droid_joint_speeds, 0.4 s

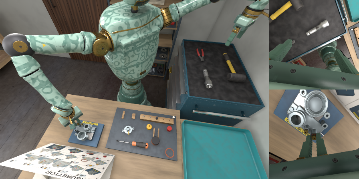R joints 10 115 -67 118 97 -30 12, 177 -541 115, -1 0 -100, 12 -99 0, 12. L joints 138 54 -114 87 161 -130 77, 458 361 476, 0 0 -100, 0 -100 0, 110. Torso joints 394. Base. Camera 637 -446 867, -48 36 -80, 60 80 0

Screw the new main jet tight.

[-0.21, 0.04, 0.12, -0.01, 0.05, 0.13, 1.99, 0.93, 0.00, 0.00, 0.00, 0.00, 0.00, 0.00, 0.00, 0.00, 0.000, 0.000, 0.000, 0.000]
